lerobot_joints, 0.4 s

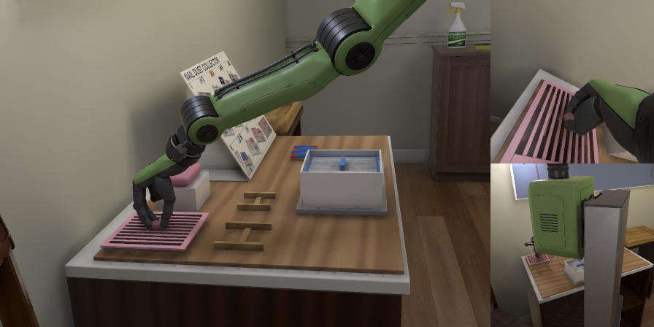R joints 28 31 37 -42 48, 530 -547 824, 0 0 -100, 54 -84 0, 11, tips 15 33 124, 24 61 125, 6 57 125, -10 40 58. Torso joints 838. Base. Camera 920 392 1238, -51 -81 -30, -83 55 -6
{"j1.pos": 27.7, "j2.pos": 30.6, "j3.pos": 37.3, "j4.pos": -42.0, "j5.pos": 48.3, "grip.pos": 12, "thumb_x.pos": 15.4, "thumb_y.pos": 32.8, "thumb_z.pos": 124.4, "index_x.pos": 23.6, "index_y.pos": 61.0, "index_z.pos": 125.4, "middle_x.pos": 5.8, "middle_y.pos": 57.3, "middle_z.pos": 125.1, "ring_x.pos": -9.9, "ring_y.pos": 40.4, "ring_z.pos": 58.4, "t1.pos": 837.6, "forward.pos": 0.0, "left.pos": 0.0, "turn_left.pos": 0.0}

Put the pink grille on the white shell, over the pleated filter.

{"j1.pos": 28.6, "j2.pos": 30.4, "j3.pos": 35.0, "j4.pos": -40.5, "j5.pos": 47.9, "grip.pos": 0, "thumb_x.pos": 16.2, "thumb_y.pos": 40.4, "thumb_z.pos": 122.2, "index_x.pos": 23.6, "index_y.pos": 57.7, "index_z.pos": 124.4, "middle_x.pos": 5.8, "middle_y.pos": 54.3, "middle_z.pos": 124.1, "ring_x.pos": -9.9, "ring_y.pos": 41.1, "ring_z.pos": 57.4, "t1.pos": 869.0, "forward.pos": 0.0, "left.pos": 0.0, "turn_left.pos": 0.0}
